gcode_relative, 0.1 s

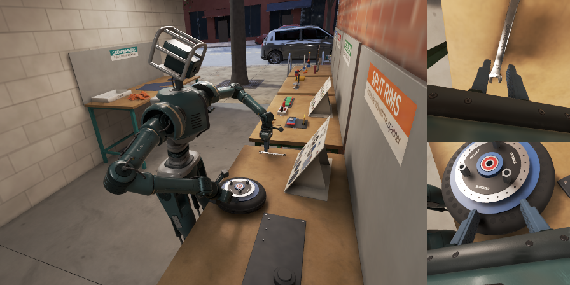R 315 -195 72, 20 69 -69, 96 -28 0, 70. L 371 392 34, 0 0 -100, -6 -100 0, 28. Base. Camera 630 -1032 749, -36 83 -41, 93 37 -8

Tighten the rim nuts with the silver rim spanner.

T2 G91 G1 X0.1 Y0.1 Z-6.4
